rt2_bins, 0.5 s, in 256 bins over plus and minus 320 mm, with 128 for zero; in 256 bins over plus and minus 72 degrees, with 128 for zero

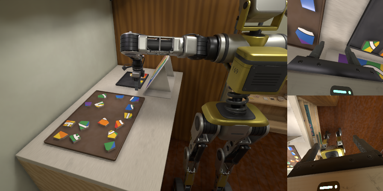R 321 -118 1258, 0 0 -100, 0 -100 0, 110. L 258 514 917, 1 1 -100, 99 -13 0, 68. Base. Camera -667 423 1441, 84 5 -54, 5 -100 0

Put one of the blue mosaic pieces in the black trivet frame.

0 128 128 128 128 128 128 0 92 132 126 128 128 163 98 128 128 128
